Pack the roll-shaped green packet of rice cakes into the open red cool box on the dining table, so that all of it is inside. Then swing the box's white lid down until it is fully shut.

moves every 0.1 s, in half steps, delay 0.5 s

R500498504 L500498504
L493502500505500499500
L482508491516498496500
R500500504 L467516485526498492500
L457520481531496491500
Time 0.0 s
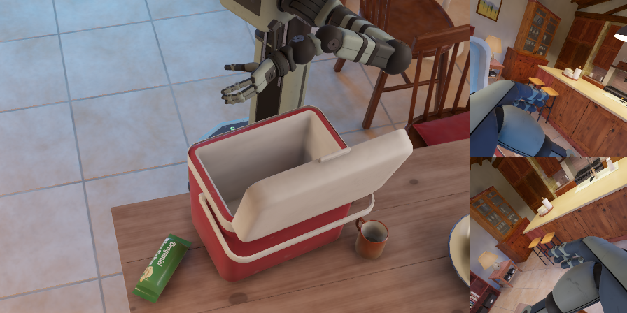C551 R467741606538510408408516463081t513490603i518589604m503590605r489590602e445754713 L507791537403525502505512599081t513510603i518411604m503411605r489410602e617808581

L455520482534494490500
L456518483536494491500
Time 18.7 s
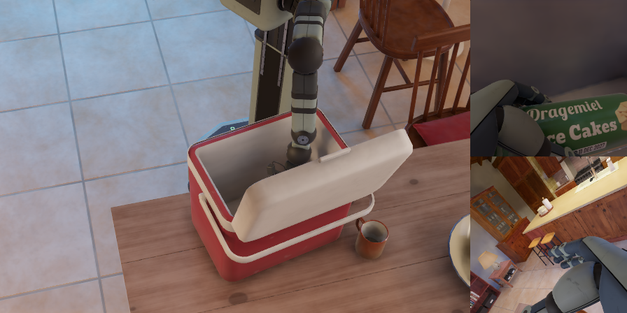C551 R467739606538510408408516463081t513490603i518589604m503590605r489590602e445753713 L543908519440579490446469578057t512503605i517434605m503432606r488434603e556796565

hold
hold
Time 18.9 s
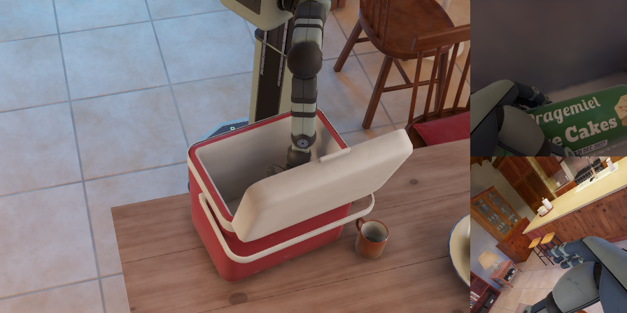C551 R467739606538510408408516463081t513490603i518589604m503590605r489590602e445753713 L543910519440579490446469578058t512504605i518434605m503433606r489433603e556798564

L499498502t502489502i500504500m500503499r500504499
Lt501496501i500501500m500501500r500501500
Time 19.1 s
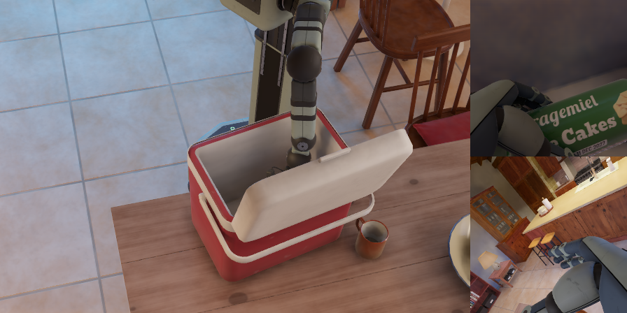C551 R467739606538510408408516463081t513490603i518589604m503590605r489590602e445753713 L543913519440580491447469578058t511504605i518435606m503433606r489433603e556800564

L499496502t501500500i500499500m500499500r500499500
L499494502t501500500
L500488504501498498500t501500500i500499500m500499500r500499500
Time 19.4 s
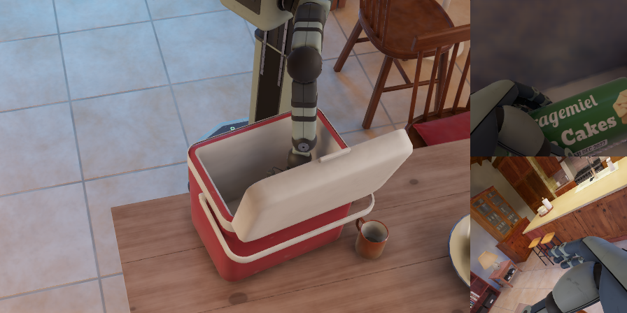C551 R467739606538510408408516463081t513490603i518589604m503590605r489590602e445753713 L543913519440579491447469579058t511504605i517435605m503433606r489433603e556801564

L501482505t501500500i500499500m500499500r500499500
L501470505502498501500t501502500i500497500m500497500r500498499
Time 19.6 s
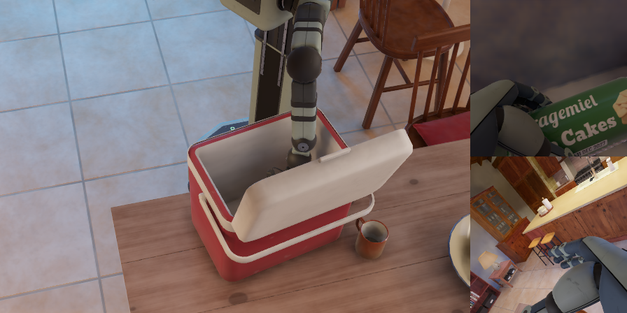C551 R467739606538510408408516463081t513490603i518589604m503590605r489590602e445753713 L543913519440580491447469579059t511505604i517435605m503433606r489433603e556801564

L498458503501498503500t501504499i500492500m500492499r501492499
L497440505501498503500i500485500m500486499r501488499
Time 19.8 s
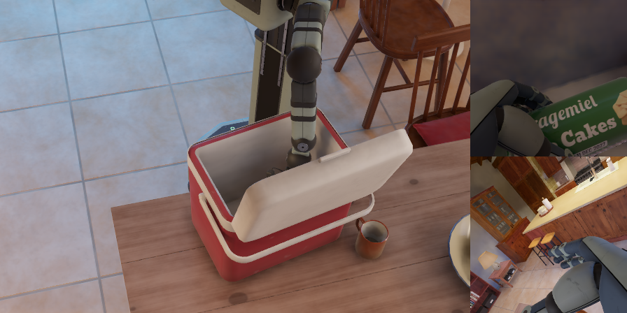C551 R467739606538510408408516463081t513490603i518589604m503590605r489590602e445753713 L543913519440580491447469579061t511506604i517434605m503432606r489432604e556801564

L495424504500496504500t501502499i500484500m500482499r502483498
L495408504496496507500t501501500r501486499e505424526
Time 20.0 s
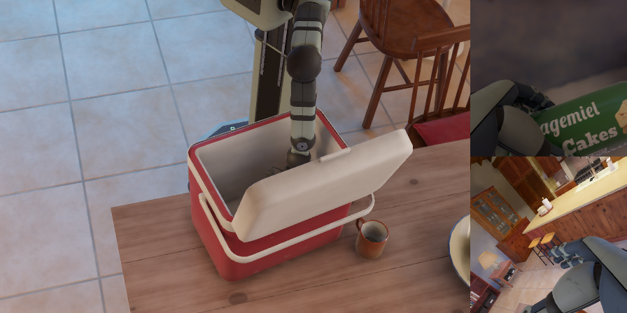C551 R467739606538510408408516463081t513490603i518589604m503590605r489590602e445753713 L543912519441580491446469578062t511507604i517433605m503431606r488431604e556800564

L494398506491498507500i500493499r500493499
L491398504481500508500i500496499m500498500r499498500
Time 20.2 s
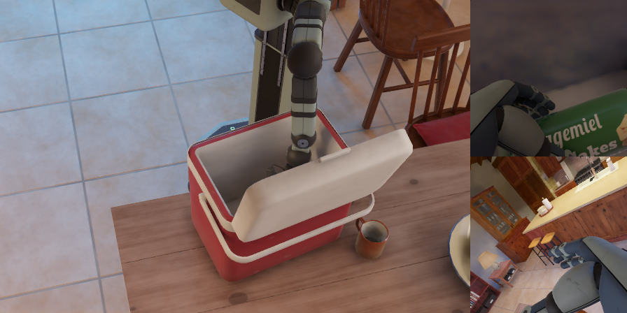C551 R467739606538510408408516463081t513490603i518589604m503590605r489590602e445753713 L543908519440580491446468578065t511508604i517431605m503429606r488429603e556797564

L488404504472500509500
L485416502465502507500
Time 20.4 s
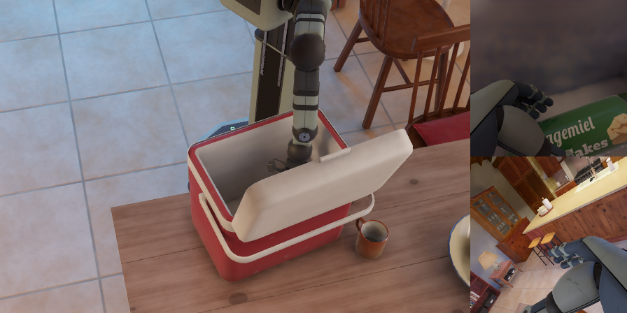C551 R467739606538510408408516463081t513490603i518589604m503590605r489590602e445753713 L543899519439578490445467577080t512510603i518418605m503417606r489417603e558788567

L482428499464502506500
L481440496463502503500
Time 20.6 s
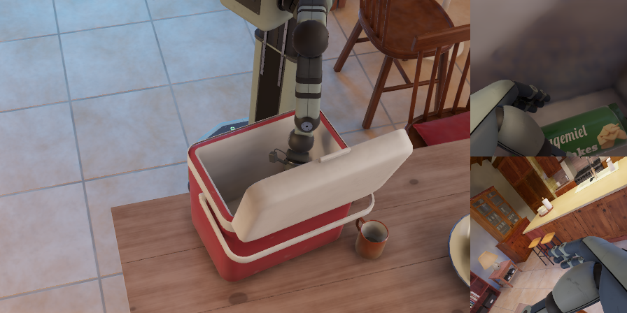C551 R467739606538510408408516463081t513490603i518589604m503590605r489590602e445753713 L542891519437577488445468577081t512511603i518414605m503411605r490410602e558783568

L480444495464502502500
L478446494462502501500
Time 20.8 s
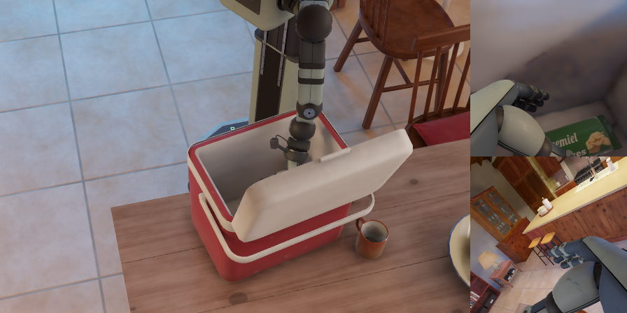C551 R467739606538510408408516463081t513490603i518589604m503590605r489590602e445753713 L541877519435573479446475580081t513511603i518411604m503410605r489410602e560771574

L477446491462500501500
L476446490463500499500
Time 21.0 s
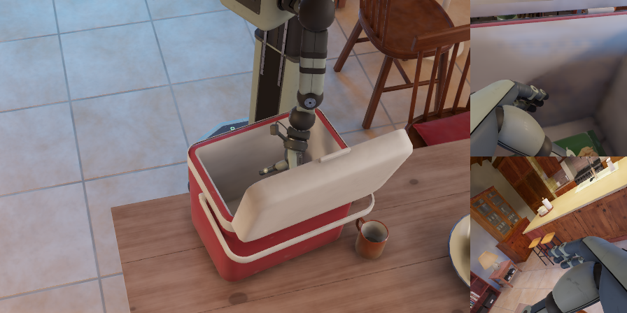C551 R467739606538510408408516463081t513490603i518589604m503590605r489590602e445753713 L539871519433569472447482583081t513511603i518411604m503410605r489410602e561769576

L473444486463502496500
L468438479465500493500
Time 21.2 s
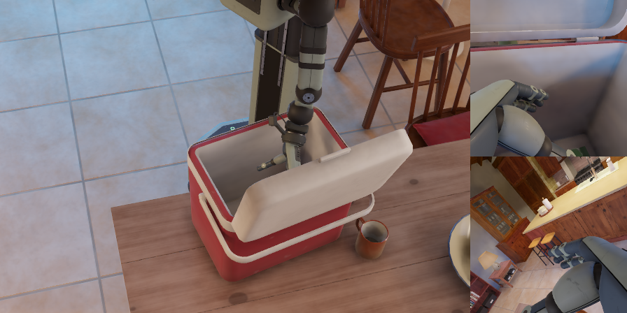C551 R467739606538510408408516463081t513490603i518589604m503590605r489590602e445753713 L537864518432564463448493585081t513511603i518411604m503410605r489410602e560767577

L464432471466498491500
L464420462473496491500
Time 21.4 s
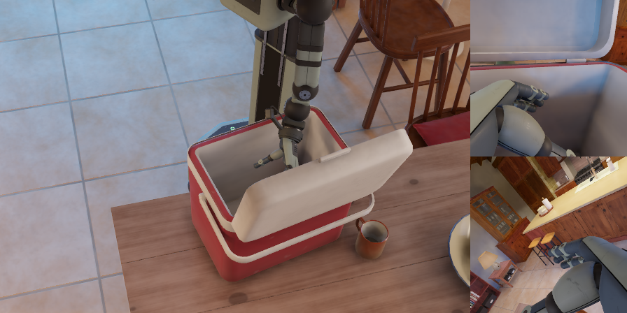C551 R467739606538510408408516463081t513490603i518589604m503590605r489590602e445753713 L535858517432558455448505585081t513511603i518411604m503410605r489410602e559766578

L467414457481494489500
L470408456490492489500
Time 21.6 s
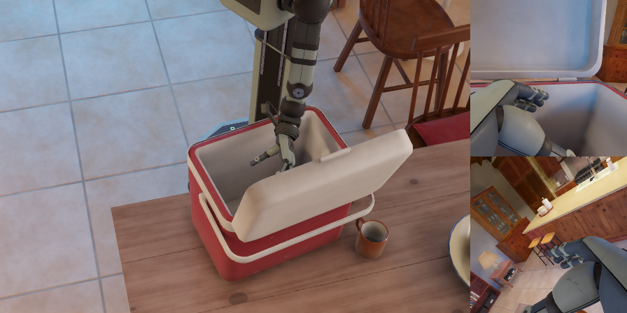C551 R467739606538510408408516463081t513490603i518589604m503590605r489590602e445753713 L532852515432551448449517584081t513511603i518411604m503410605r489410602e557765579

L473404456496490491500
L478402459501488494500
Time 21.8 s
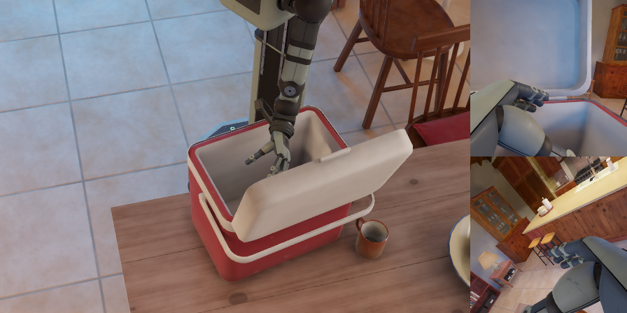C551 R467739606538510408408516463081t513490603i518589604m503590605r489590602e445753713 L527843511434544439449533580081t513511603i518411604m503410605r489410602e561765579

L483400462506488494500
L492398463510488495500
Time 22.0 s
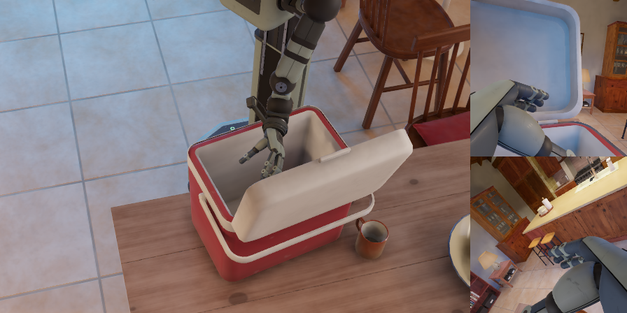C551 R467739606538510408408516463081t513490603i518589604m503590605r489590602e445753713 L524836507436542436449539577081t513511603i518411604m503410605r489410602e564764579

L501398463512488496500
L510400464513490498500
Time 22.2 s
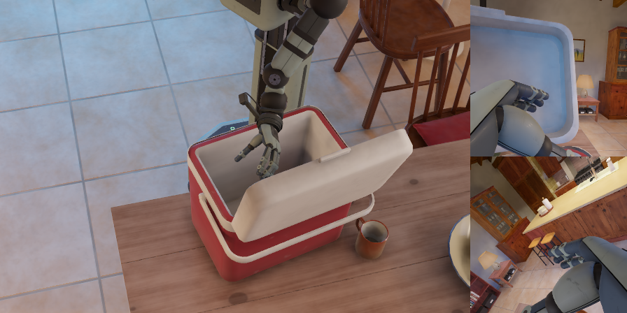C551 R467739606538510408408516463081t513490603i518589604m503590605r489590602e445753713 L521826502440543433448543574081t513511603i518411604m503410605r489410602e567763580

L517402464516492500500
L530406462518496501500
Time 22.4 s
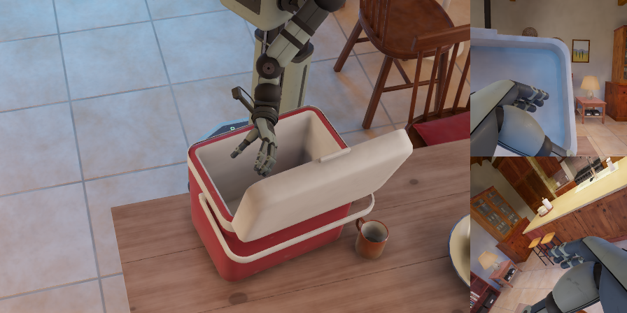C551 R467739606538510408408516463081t513490603i518589604m503590605r489590602e445753713 L518815497444545430446543572081t513511603i518411604m503410605r489410602e568760583

L542412458520498502500
L558426451522502506500
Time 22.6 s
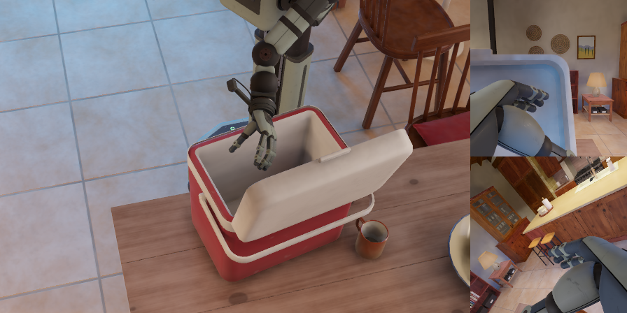C551 R467739606538510408408516463081t513490603i518589604m503590605r489590602e445753713 L518804493448549430443541571081t513511603i518411604m503410605r489410602e568756586

L572446446523506509500
L586472447523508509500
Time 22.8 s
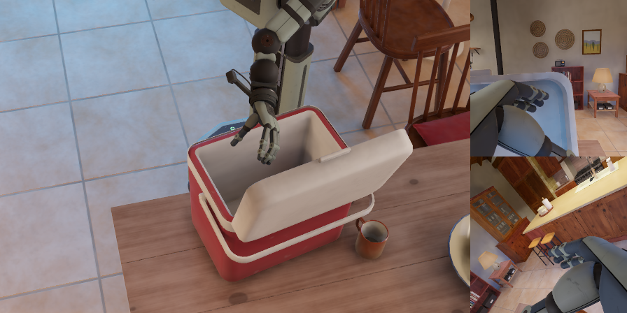C551 R467739606538510408408516463081t513490603i518589604m503590605r489590602e445753713 L519793489451553431441538571081t513511603i518411604m503410605r489410602e568754589

L595496450523510509500
L598518461524510507500
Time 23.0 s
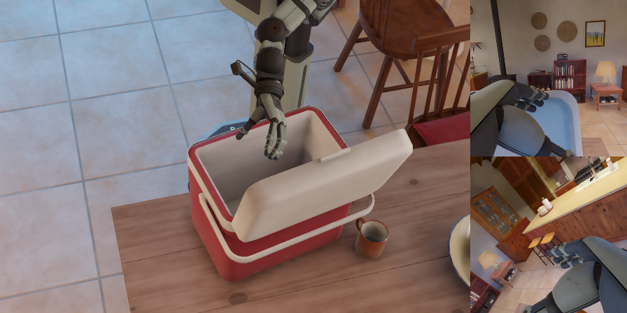C551 R467739606538510408408516463081t513490603i518589604m503590605r489590602e445753713 L524781483452559435439531573081t513511603i518411604m503410605r489410602e569753590

L594532475525510506500
L582536491522506502500
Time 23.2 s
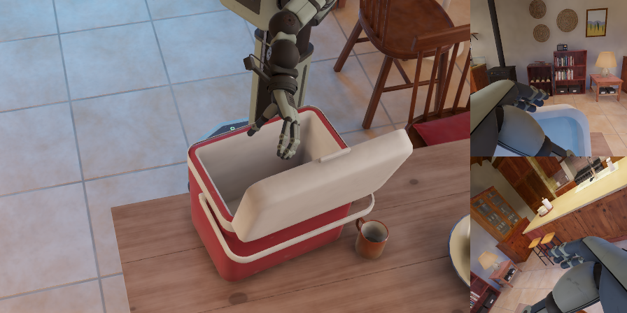C551 R467739606538510408408516463081t513490603i518589604m503590605r489590602e445753713 L531775477449563442440523577081t513511603i518411604m503410605r489410602e571755588

L564534506520502498500
L543528514516500496500
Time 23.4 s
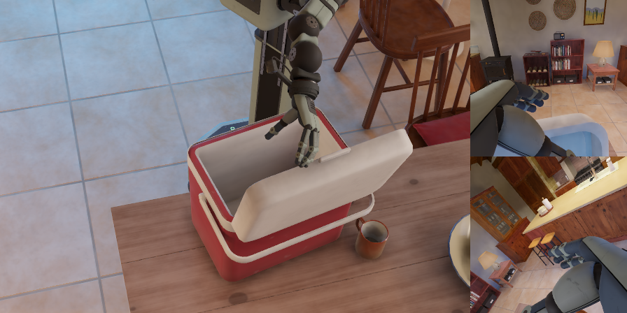C551 R467739606538510408408516463081t513490603i518589604m503590605r489590602e445753713 L539774472446566448442516580081t513511603i518411604m503410605r489410602e572757586

L526522518515500495500
L515516518513498494500
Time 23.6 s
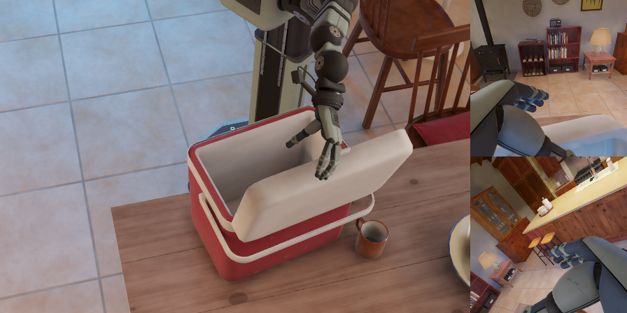C551 R467739606538510408408516463081t513490603i518589604m503590605r489590602e445753713 L549777468442569456445507583081t513511603i518411604m503410605r489410602e574762581

L508510514509498493500
hold
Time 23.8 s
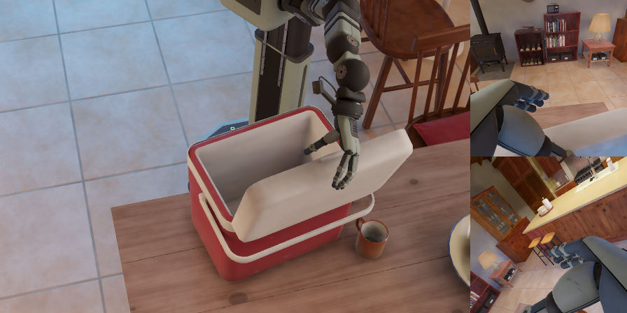C551 R468739606538510408408516463081t513490603i518589604m503590605r489590602e445753713 L558782467442573463447500585081t513511603i518411604m503410605r489410602e575767577

hold
hold
